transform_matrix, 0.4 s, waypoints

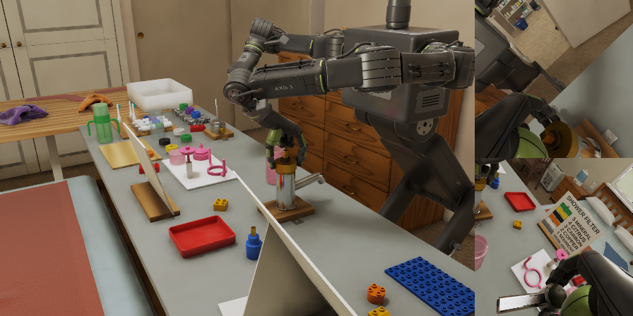R 394 -235 222, 1 0 -100, 92 40 1, 30, tips 16 23 124, 24 68 125, 7 68 125, -10 43 56, -22 42 50. L 463 116 141, 0 0 -100, 99 -16 0, 49, tips 15 -14 125, 24 -79 125, 6 -78 126, -10 -41 66, -21 -39 59. Base. Camera 975 949 546, -39 -84 -37, -90 43 -4
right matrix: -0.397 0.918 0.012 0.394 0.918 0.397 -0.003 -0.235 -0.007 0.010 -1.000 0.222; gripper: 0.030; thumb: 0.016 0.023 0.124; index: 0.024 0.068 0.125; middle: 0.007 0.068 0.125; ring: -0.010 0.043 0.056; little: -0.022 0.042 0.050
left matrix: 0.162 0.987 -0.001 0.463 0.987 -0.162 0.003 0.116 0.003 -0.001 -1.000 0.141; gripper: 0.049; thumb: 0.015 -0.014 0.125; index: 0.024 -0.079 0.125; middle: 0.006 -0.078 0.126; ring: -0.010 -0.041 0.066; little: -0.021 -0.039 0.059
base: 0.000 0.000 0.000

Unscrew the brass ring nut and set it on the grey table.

right matrix: -0.397 0.918 0.012 0.395 0.918 0.397 -0.003 -0.235 -0.007 0.010 -1.000 0.223; gripper: 0.015; thumb: 0.018 0.050 0.116; index: 0.021 0.054 0.120; middle: 0.006 0.055 0.121; little: -0.021 0.041 0.051
left matrix: 0.066 0.998 -0.003 0.464 0.998 -0.066 0.004 0.116 0.004 -0.003 -1.000 0.141; gripper: 0.031; thumb: 0.018 -0.051 0.115; index: 0.022 -0.059 0.121; middle: 0.006 -0.058 0.120; ring: -0.010 -0.041 0.061; little: -0.020 -0.039 0.056
